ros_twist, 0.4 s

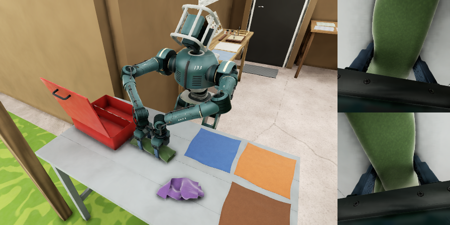R 529 -47 15, 0 0 -100, 100 2 0, 70. L 528 64 13, 0 -2 -100, -100 -2 0, 70. Base. Camera 1110 515 833, -66 -45 -60, -55 84 -2

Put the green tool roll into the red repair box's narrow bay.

right_twist: {linear: {x: 0.000, y: 0.000, z: 0.000}, angular: {x: 0.00, y: 0.00, z: 0.00}}
right_gripper: {position: 0.067}
left_twist: {linear: {x: 0.000, y: 0.000, z: 0.000}, angular: {x: 0.00, y: 0.00, z: 0.00}}
left_gripper: {position: 0.067}
cmd_vel: {linear: {x: 0.000, y: 0.000}, angular: {z: 0.000}}
